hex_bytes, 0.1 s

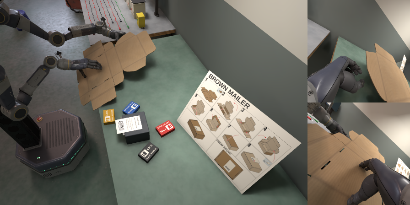R -384 818 937, 43 89 16, 84 -46 30, 96, tips 14 -12 123, 21 106 124, 4 108 125, -13 106 122, -28 104 102. L -197 777 1159, 39 27 -88, -91 0 -41, 18, tips 16 -31 123, 21 -62 125, 4 -66 125, -12 -65 122, -28 -68 110. Base. Camera 838, 0 77 64, 100 0 0

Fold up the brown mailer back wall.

8008008008008008000008008008008008008008008008008008008008008008008368088BC800800800E8080F75F7DB80084A7E68098247F0800800800800800800800800800
